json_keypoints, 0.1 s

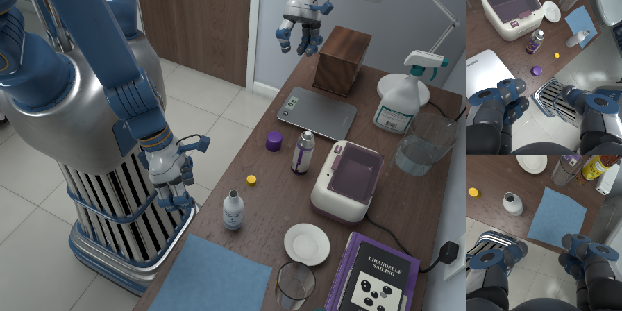R 456 -191 1027, 40 -7 -91, 37 -90 23, 43, tips 0 -34 116, 15 32 117, -15 32 117. L 500 277 1085, 14 -55 -82, -52 -75 41, 45, tips 0 34 116, 15 -33 117, -15 -33 117. Camera 721 -500 1631, -28 56 -78, 88 47 1
{"right": {"points": [408.0, -182.7, 1136.2, 444.5, -162.2, 1019.4, 467.9, -219.1, 1033.8], "thumb": [0.0, -33.9, 115.6], "index": [15.3, 31.9, 117.0], "middle": [-15.3, 31.9, 117.0]}, "left": {"points": [483.1, 343.3, 1184.3, 483.0, 253.0, 1098.9, 516.6, 301.9, 1072.0], "thumb": [0.0, 34.4, 115.8], "index": [15.2, -33.4, 117.1], "middle": [-15.2, -33.4, 117.1]}}

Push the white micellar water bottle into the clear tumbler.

{"right": {"points": [404.0, -159.6, 1120.3, 455.8, -152.1, 1009.0, 473.5, -199.9, 1027.2], "thumb": [0.0, -25.9, 113.6], "index": [15.3, 25.9, 116.0], "middle": [-15.3, 25.9, 116.0]}, "left": {"points": [490.7, 318.5, 1179.4, 491.6, 235.4, 1088.9, 512.5, 278.4, 1065.3], "thumb": [0.0, 24.4, 112.8], "index": [15.2, -25.4, 115.1], "middle": [-15.2, -25.4, 115.1]}}
